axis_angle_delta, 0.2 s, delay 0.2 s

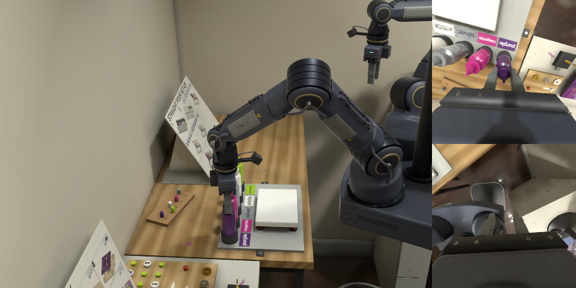R 201 -237 332, 0 0 -100, 1 -100 0, 39. L 405 390 131, -1 0 -100, -56 83 0, 28. Base. Camera -219 1345 951, 50 -73 -48, -84 -54 -6

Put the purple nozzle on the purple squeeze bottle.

right position: 0.0 0.0 0.0; rotation: 0.97 0.25 -0.01 0.1
left position: 0.0 0.0 -0.1; rotation: 0.00 0.05 -1.00 1.4; gripper: 3.9
base: 0.0 0.0 0.0
